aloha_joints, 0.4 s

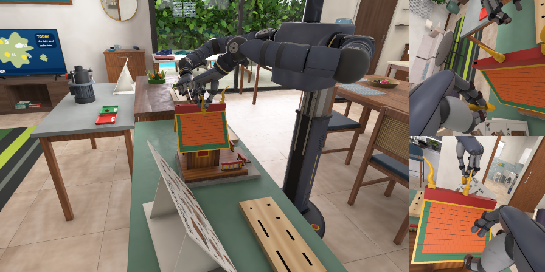R joints 65 72 -79 103 135 -36 -43, 506 -218 289, -3 50 -87, 67 65 35, 38, tips 15 20 124, 24 73 126, 6 73 125, -10 40 66, -22 39 60. L joints 89 30 -85 93 79 -56 -7, 596 23 352, 24 10 -97, -37 93 0, 4, tips 15 -36 124, 23 -54 125, 6 -57 126, -10 -43 56, -22 -42 51. Torso joints 765. Base. Camera 1028 725 632, -47 -76 -44, -85 52 1
[1.555, 0.524, -1.492, 1.627, 1.373, -0.977, -0.122, 0.05, 0.015, -0.036, 0.124, 0.023, -0.054, 0.125, 0.006, -0.057, 0.126, -0.010, -0.043, 0.056, -0.022, -0.042, 0.051, 1.137, 1.252, -1.382, 1.793, 2.349, -0.622, -0.749, 0.40, 0.015, 0.020, 0.124, 0.024, 0.073, 0.126, 0.006, 0.073, 0.125, -0.010, 0.040, 0.066, -0.022, 0.039, 0.060, 0.765, 0.000, 0.000, 0.000]

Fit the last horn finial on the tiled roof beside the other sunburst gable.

[1.528, 0.373, -1.405, 1.377, 1.636, -1.029, -0.627, 0.00, 0.013, -0.047, 0.120, 0.023, -0.052, 0.124, 0.006, -0.047, 0.121, -0.010, -0.043, 0.056, -0.021, -0.042, 0.051, 1.136, 1.253, -1.382, 1.793, 2.351, -0.622, -0.750, 0.40, 0.014, 0.019, 0.124, 0.024, 0.073, 0.126, 0.006, 0.073, 0.125, -0.010, 0.041, 0.066, -0.021, 0.039, 0.060, 0.765, 0.000, 0.000, 0.000]
